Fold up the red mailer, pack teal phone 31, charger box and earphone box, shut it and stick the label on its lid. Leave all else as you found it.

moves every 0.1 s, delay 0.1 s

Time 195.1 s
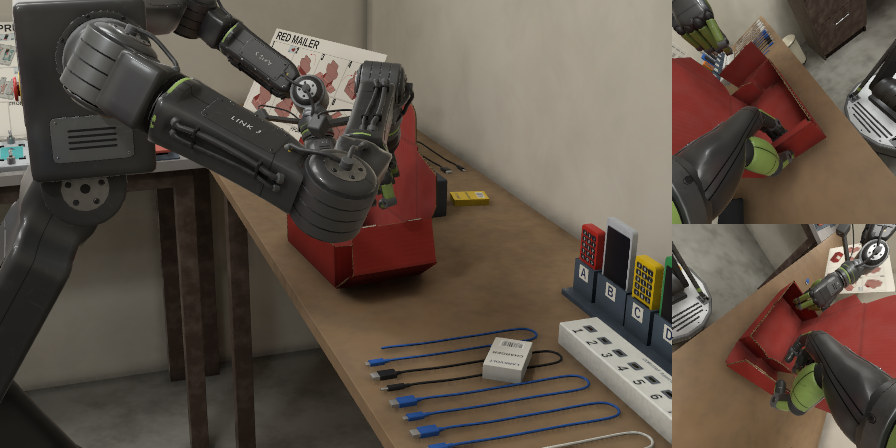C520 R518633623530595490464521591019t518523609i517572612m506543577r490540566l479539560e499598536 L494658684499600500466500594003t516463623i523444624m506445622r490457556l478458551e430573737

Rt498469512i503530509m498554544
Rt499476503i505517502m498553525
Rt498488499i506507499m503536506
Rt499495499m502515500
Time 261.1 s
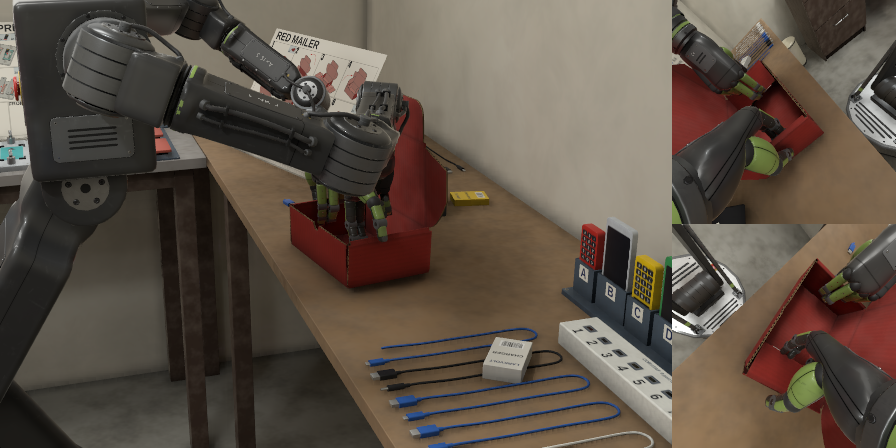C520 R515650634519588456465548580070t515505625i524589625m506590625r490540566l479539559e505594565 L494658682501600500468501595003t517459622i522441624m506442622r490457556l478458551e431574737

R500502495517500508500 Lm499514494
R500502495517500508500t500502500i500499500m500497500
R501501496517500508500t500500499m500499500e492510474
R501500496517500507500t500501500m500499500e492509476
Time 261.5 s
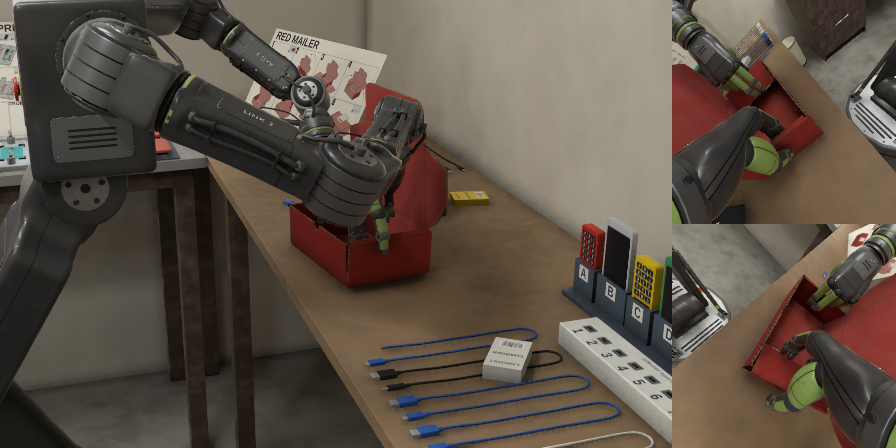C520 R515652633510597476461526588069t515505625i524589625m506588625r490540566l479539559e502600553 L494658682501600500468501595003t517459622i522441624m505442622r490457556l478458551e431574737

R501497497517500507500t500509500i500495500m500494499r500500498l500500499
R501496498517501508500t501521499i499489500m500488498r500500497l500500497
R502496498517501508500t502532495i499484499m500482497r500500497l501500497
R502496498517500507500t502525495i499488499m500485497r500500497
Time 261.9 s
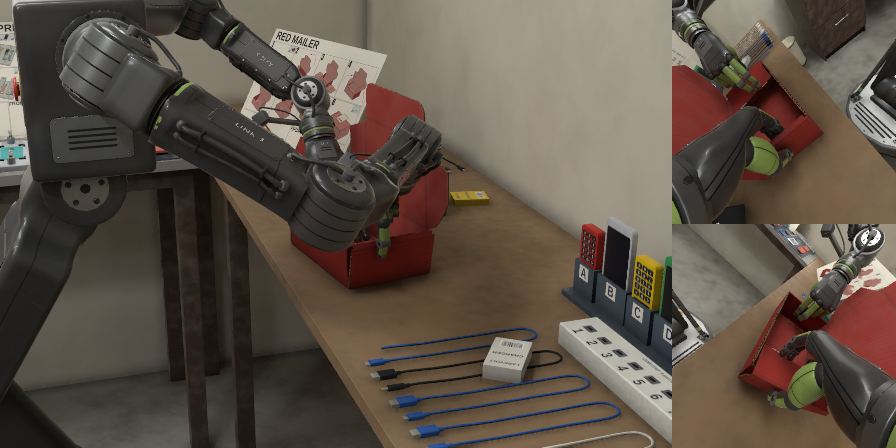C520 R516651633498600504460495591057t515512625i523583626m506586625r490540564l478539557e498604543 L494658682501600500468501595003t517459622i522441624m505443623r490457556l478458551e431574737

R501496498517500507500t501516498i500495500m500490498r500500497l501501498
R501496499517500507500t500495500i501502500m500498500r500500502l500500502
R501497498517500508500t499484502m500507502r500500502l500499503
R501498498517500508500t499486501i500502500m500503501
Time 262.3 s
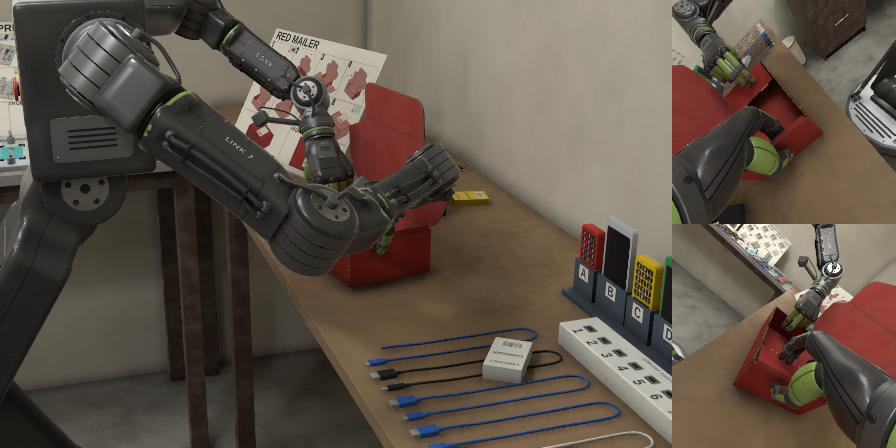C520 R516650633487595529462469587045t516519624i524579625m506578625r490540563l479539557e493610538 L494658683501600500468501595003t517460622i522441624m504443622r490457556l478458551e431574737

R502499497517500507500t499494500r500500502l500500502
R502499497517500507500t500504500
R502499496516501507500t501519498i500494499m500494499r500501500l500501499
R502500497514501506500t502535493i499486498m500487497r500500497l500500497
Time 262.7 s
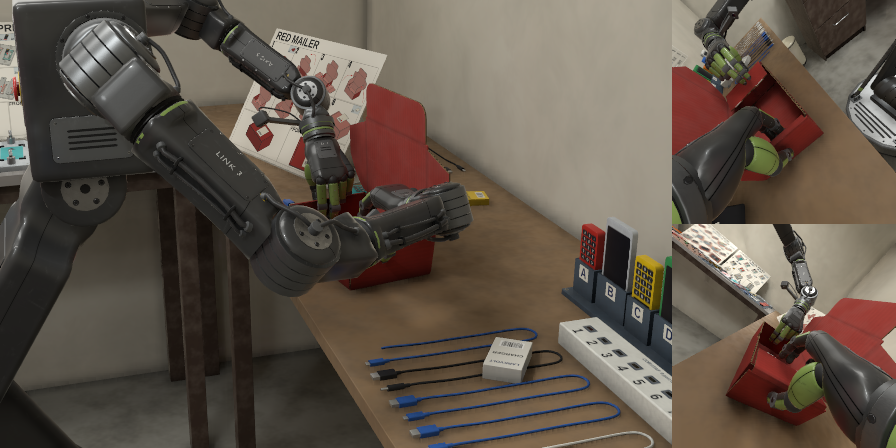C520 R517649632477583552467444576053t515511624i523579625m506579625r490540565l479539559e488617538 L494658683501600500468500595003t517460622i522441624m504443622r490457556l478458551e431574737

R501500499508500503500t503537490i499484497m499485496l501500497
Rt499490501i501505501m500504501r500500502l500500502
R498498502t498480504i501510502m500510503r500500502l500500502 Lt502465479m501512495
Rt498476504i501511502m501511503r500500502
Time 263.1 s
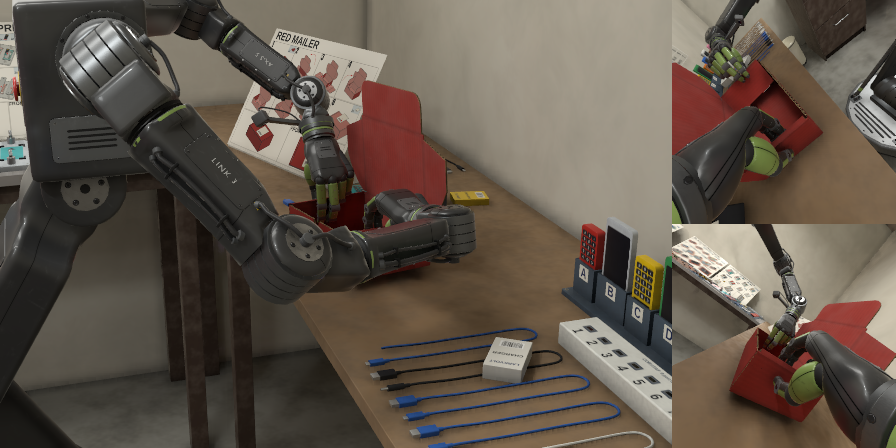C520 R518649631474576560470435570021t516533621i523569624m506569623r490540563l479539557e485620539 L494658683501600500467501595003t517460622i522442624m504444622r490457556l478458551e431574737

Rt499486501i500503500m500503501r500500501l500500501
L498504501
hold
Rt500502500
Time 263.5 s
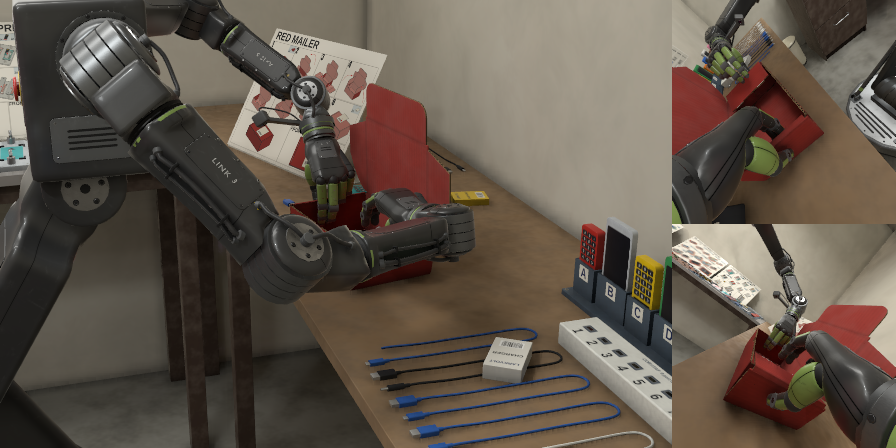C520 R518649632474576559469435570056t514507625i524578625m506579626r490540566l478539559e485620539 L495658682501600500467501595003t517460622i522441624m507443623r490457556l478458551e431574737

Rt501504499
Rt501506499
Rt501507499
Rt501507500
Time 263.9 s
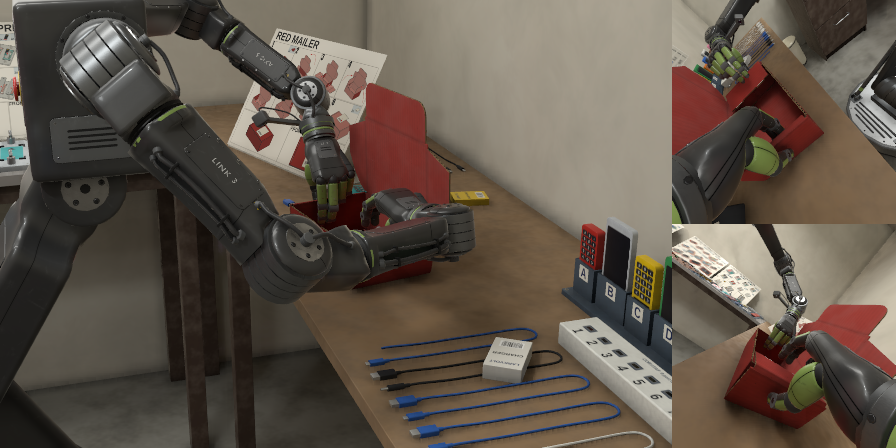C520 R518649632474576559469435570053t515510624i524578625m506578626r490540566l478539560e485620539 L494658683501600500467501595003t517460622i522441624m507443623r490457556l478458551e431574737

Rt501507500
Rt501506500
Rt501506500
hold
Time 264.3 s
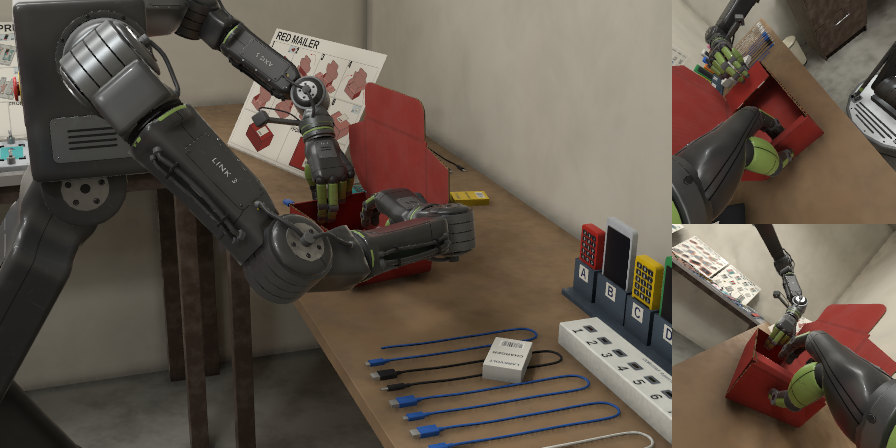C520 R518649632474576559469435570049t515514624i524578625m506578626r490540566l478539560e485620539 L494658683501600500467501594003t517460622i522441624m507443623r490457556l478458551e431574737

hold
hold
Rt500503500
R499501502498499500500t500504500i500498500m500498499
R501503506494498498500t500507499i500496500m500496499r500500498l501500498
